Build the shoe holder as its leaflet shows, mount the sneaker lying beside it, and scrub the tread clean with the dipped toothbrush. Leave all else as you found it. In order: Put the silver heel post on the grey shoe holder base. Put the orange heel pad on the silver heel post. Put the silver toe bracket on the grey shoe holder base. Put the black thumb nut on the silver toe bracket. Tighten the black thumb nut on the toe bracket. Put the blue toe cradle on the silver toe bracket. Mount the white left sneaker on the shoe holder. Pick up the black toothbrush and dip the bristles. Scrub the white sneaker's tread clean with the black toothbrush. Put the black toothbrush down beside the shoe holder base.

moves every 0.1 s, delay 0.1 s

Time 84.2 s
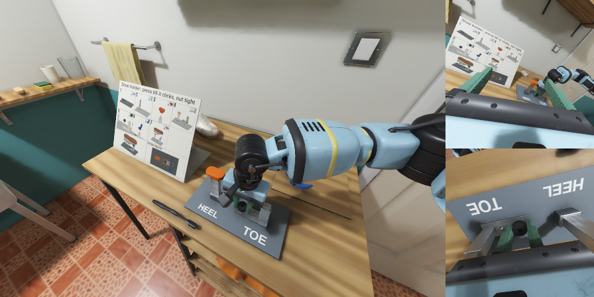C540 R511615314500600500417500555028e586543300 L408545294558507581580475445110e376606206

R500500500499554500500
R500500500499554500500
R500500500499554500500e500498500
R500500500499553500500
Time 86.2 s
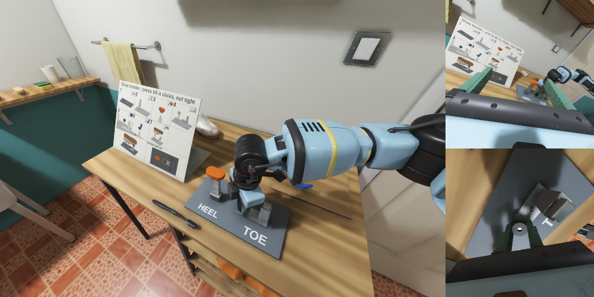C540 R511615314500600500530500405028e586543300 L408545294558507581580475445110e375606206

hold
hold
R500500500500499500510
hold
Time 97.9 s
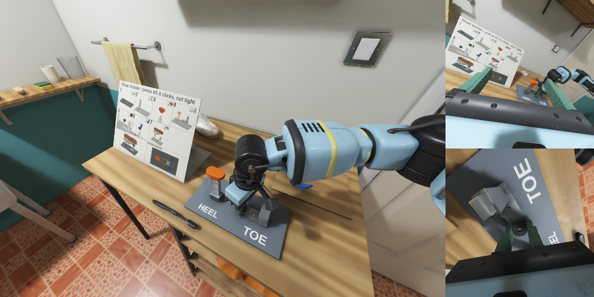C540 R512615314500600499429499429028e586544300 L408545294558507581580475445110e376606206

R500500500500541500500
R500500500500550500500
R500500500499553500500e500497500
R500500500499553500500
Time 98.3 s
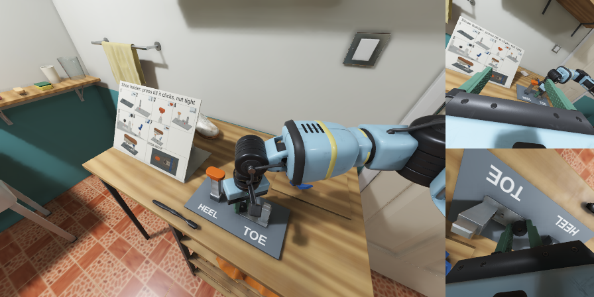C540 R511615314500600500402500479028e586544300 L408545294558507581580475445110e376606206

R500500500499554500500
R500500500499553500500
R500500500499554500500
R500500500499554500500e500499500
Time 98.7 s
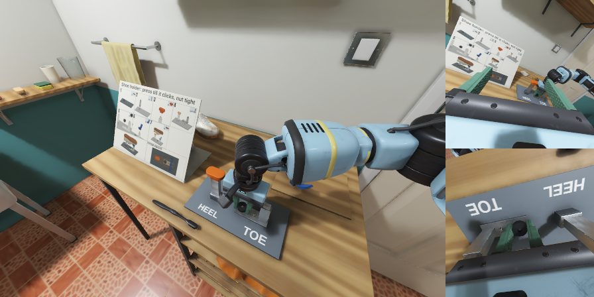C540 R511615314500600500416500555028e586543300 L408545294558507581580475445110e376606206

R500500500499554500500
R500500500499554500500
R500500500499554500500
R500500500499554500500e500499500
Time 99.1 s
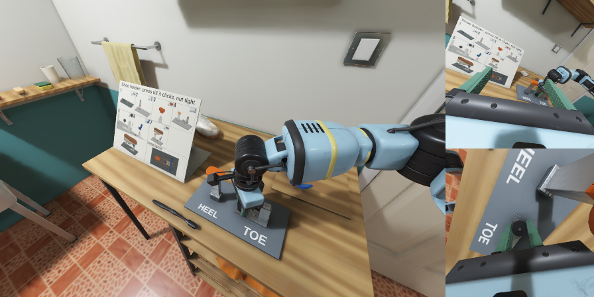C540 R511615314500600500482500598028e586544300 L408545294558507581580475445110e376606206

R500500500499553500500
R500500500499554500500
R500500500499554501500
R500500500499553501500e500499500
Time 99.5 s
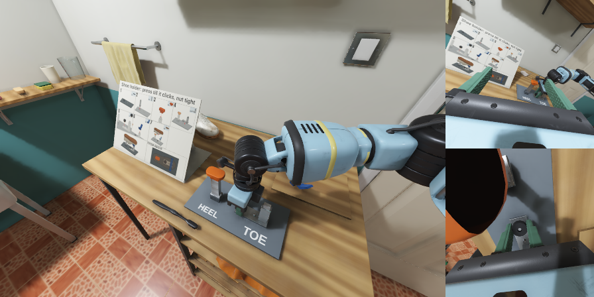C540 R512615314501600500559499581028e586544300 L408545294558507581580475445110e376606206

R500500500499553501500
R500500500499554501500
R500500500499554501500
R500500500499554501500e500500500
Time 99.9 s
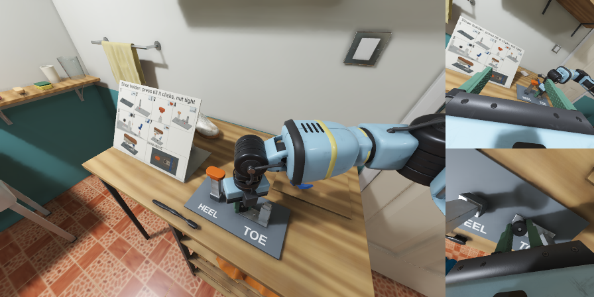C540 R512615314501600500599499514028e586544300 L408545294558507581580475445110e376606206

R500500500499554501500
R500500500499553501500
R500500500500554500500
R500500500500500500500
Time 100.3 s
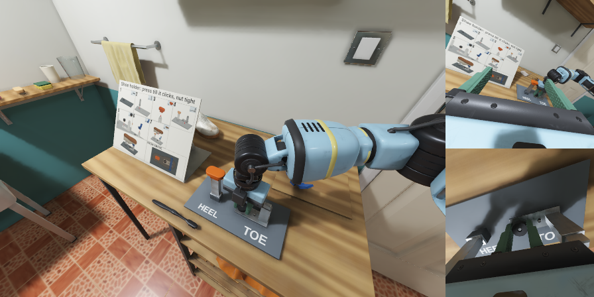C540 R512615314500600499580499439028e586544300 L408545294558507581580475445110e375605206

hold
hold
hold
hold
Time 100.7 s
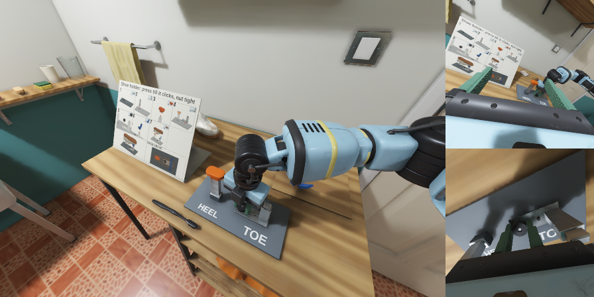C540 R512615314500600499579499438028e586544300 L408545294558507581580475445110e375605206

R500500500500499500500
R500500500500504500500
R500500500500510500500
R500500500500514500500
R500500500500515500500e500497500
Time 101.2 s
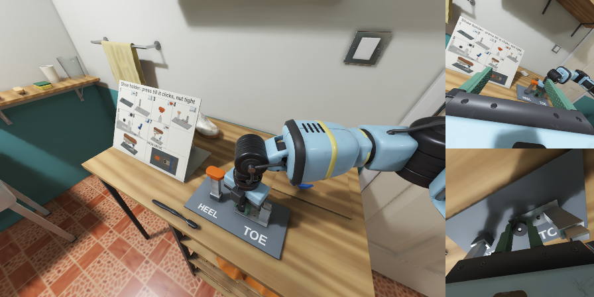C540 R511615314500600499574499433028e586545300 L408545294558507581580475445110e375605206

R500500500500515500500
R500500500500515500500
R500500500500510500500
hold
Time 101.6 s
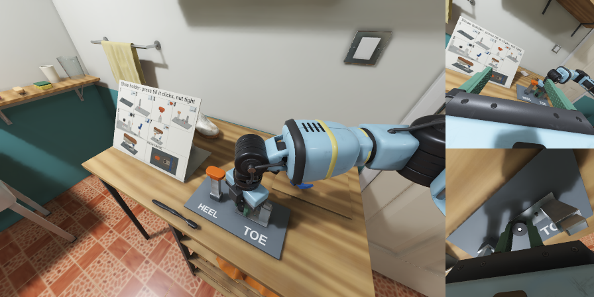C540 R511615314500600499560499420029e586544300 L408544294558507581580475445110e375605206

hold
R500500500500501500513
hold
hold
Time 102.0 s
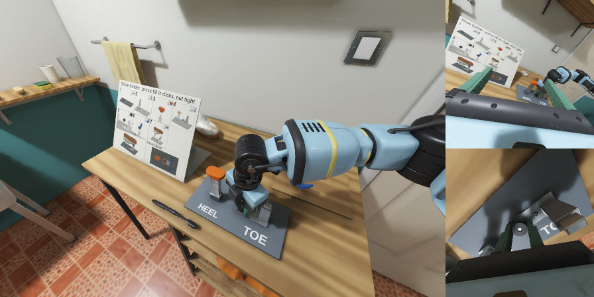C540 R511615314500600499559499419037e586544300 L408544294558507581580475445110e375605206

hold
R500499500
R500492500
R500482500
R500471500
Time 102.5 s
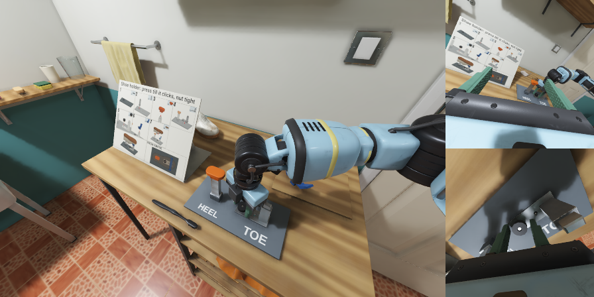C540 R511613314500600499558499419042e586543300 L408544294558507581580475445110e375605206

R501463500500499500515
R505460501501496499500
R512463504502492498500
R523478508504485495500e515484492
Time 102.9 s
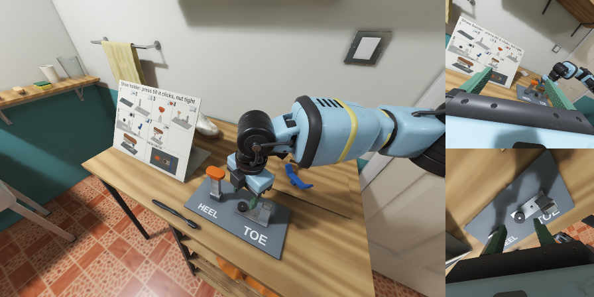C540 R512599314501600500560500420057e588536299 L408544294558507581580475445110e375605206

R533494512506477493500e521490490
R539502515508473493500
R540503516510473494500
R539503516510472495500
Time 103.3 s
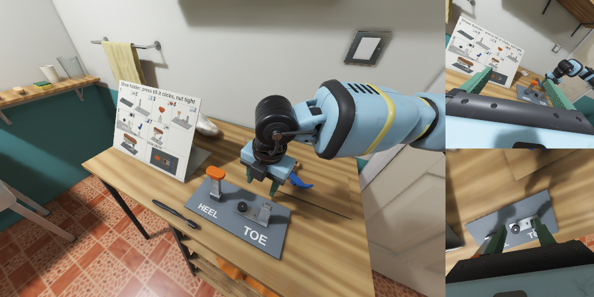C540 R525593319507599510582500442057e596532295 L408545294558507581580475445110e375605206

R538503516511472495500
R538503516511472496500e538505474
R537503516511472498500e539506469
R537502516512472499500e542510463
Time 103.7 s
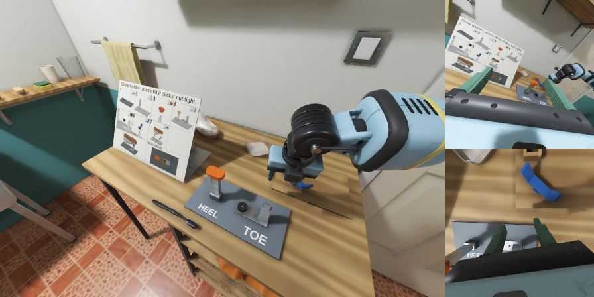C540 R542595326506596528598500481057e612534285 L408545294558507581580475445110e375605206

R536502514512473500500e539513460
R532502513510475501500
R527502511509478502500
R520501509507484502500
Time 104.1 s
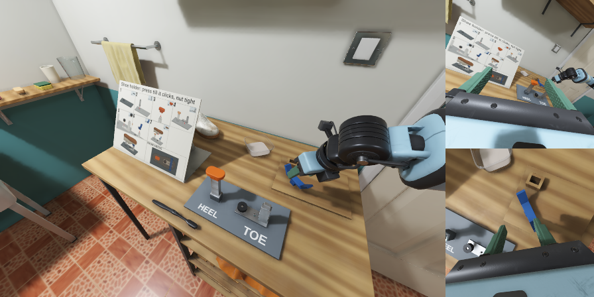C540 R557596332491590542598500521057e628539269 L408545294558507581580475445110e375606206

R513500506504490501500
R506500503502495500500
hold
hold
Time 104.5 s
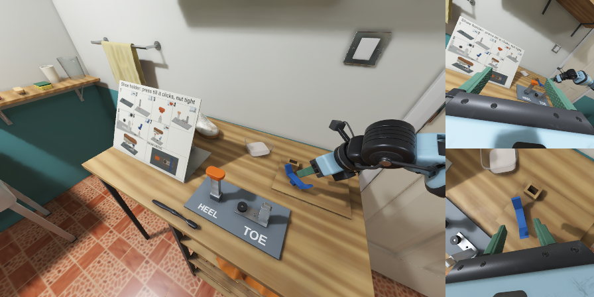C540 R563596335481587546593500538057e633542261 L408545294558507581580475445110e375606206

hold
hold
R499506501
R499513503
R498522506500499500500
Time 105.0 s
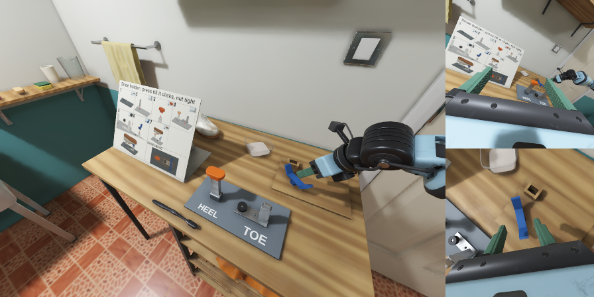C540 R563598335481587546593500538057e633542261 L408545294558507581580475445110e375605206

R497527508
R497527507
R497523506e495503509
R498518506500499500500
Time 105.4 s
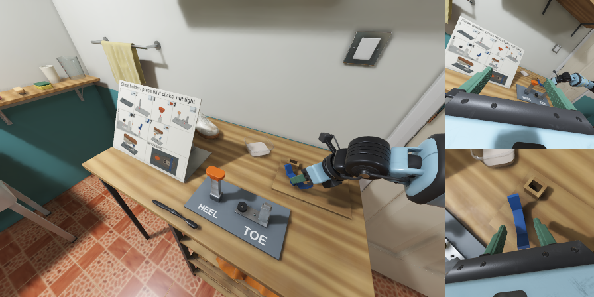C540 R562609338481587546592500539057e632545264 L408545294558507581580475445110e375605206

R498513507
R498511506
R498511505
R499506503
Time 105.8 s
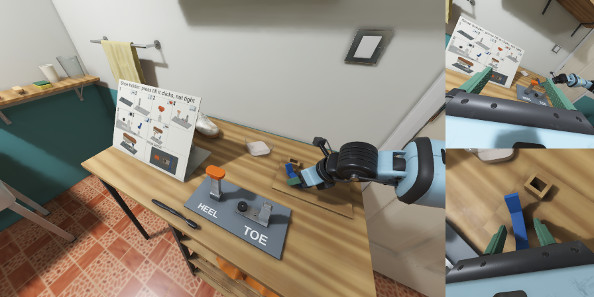C540 R561614340480587546592500540057e630545267 L408543293558507581580475445110e375605206

R499502501
hold
R500500500500500500460
R500500500500500500460
R500500500500500500460
